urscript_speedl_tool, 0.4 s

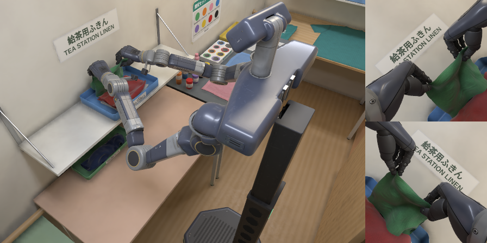R -313 803 1180, -65 70 29, -70 -71 13, 0, tips 15 34 124, 21 49 125, 5 49 126, -13 47 122, -28 49 109. L -386 786 1068, -50 70 51, 33 70 -63, 0, tips 15 -38 126, 23 -51 126, 4 -52 126, -13 -47 121, -28 -49 109. Base. Camera 1279, 0 72 69, 100 0 0

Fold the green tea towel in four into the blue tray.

speedl(in_tool([0.016, -0.043, -0.011, 0.05, 0.01, 0.00]), a=5) # right
rq_move(255) # right
set_thumb([0.000, 0.000, 0.000]) # right
set_index([0.000, 0.000, 0.000]) # right
set_middle([0.000, 0.000, 0.000]) # right
set_ring([0.000, 0.000, 0.000]) # right
set_little([0.000, 0.000, 0.000]) # right
speedl(in_tool([0.019, 0.049, -0.014, -0.04, 0.01, -0.01]), a=5) # left
rq_move(255) # left
set_thumb([0.000, 0.000, 0.000]) # left
set_index([0.000, 0.000, 0.000]) # left
set_middle([0.000, 0.000, 0.000]) # left
set_ring([0.000, 0.000, 0.000]) # left
set_little([0.000, 0.000, 0.000]) # left
set_base([0.000, 0.000, 0.000])
